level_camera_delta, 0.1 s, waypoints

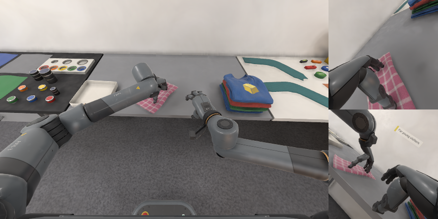R 124 452 393, -12 82 56, -18 -57 80, 68, tips 17 4 124, 27 88 125, 6 89 125, -16 89 121. L -24 499 530, 0 100 2, -42 2 -91, 96, tips 17 11 122, 29 -104 124, 6 -105 125, -18 -105 121. Base. Head 0 50. Camera 1294, 0 77 64, 100 0 0

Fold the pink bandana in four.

R500500501499501500501t500500500i500500500m500500500r500499500 L500503499499487501499t500499501i500500500m500501500r500501500 B500500500 E500495
